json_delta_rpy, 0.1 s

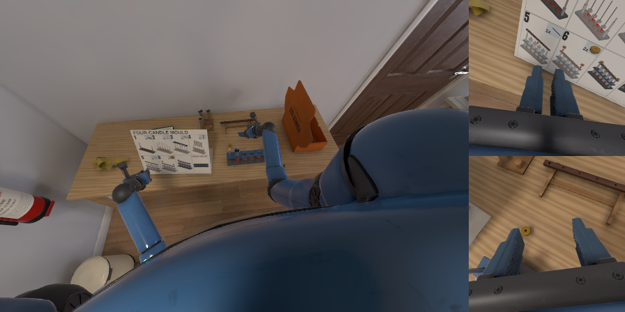R 638 -313 969, 66 25 -71, 35 -94 0, 66. L 550 276 1013, 70 -6 -71, -8 -100 0, 16. Base. Camera 91 -25 1739, 46 -18 -87, -37 -93 0

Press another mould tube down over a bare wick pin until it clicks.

{"base": {"forward": 6.4, "left": -0.1, "turn_left": 0.6}}
